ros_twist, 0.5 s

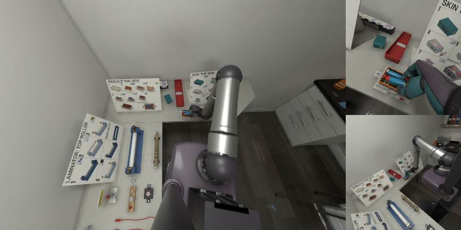R 502 92 866, -4 31 -95, 98 19 2, 10, tips 15 29 125, 15 63 126, 7 44 74, -10 40 66, -21 40 59. Base. Camera 5 163 1772, 45 7 -89, 16 -99 0

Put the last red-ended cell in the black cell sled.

twist: {linear: {x: 0.000, y: 0.000, z: 0.000}, angular: {x: 0.00, y: 0.00, z: 0.00}}
gripper: {position: 0.000}
thumb: {thumb_x: 0.002, thumb_y: 0.025, thumb_z: -0.009}
index: {index_x: 0.005, index_y: -0.027, index_z: -0.011}
middle: {middle_x: 0.000, middle_y: 0.000, middle_z: -0.006}
ring: {ring_x: 0.000, ring_y: 0.000, ring_z: -0.006}
little: {little_x: 0.000, little_y: 0.000, little_z: -0.006}
cmd_vel: {linear: {x: 0.000, y: 0.000}, angular: {z: 0.000}}
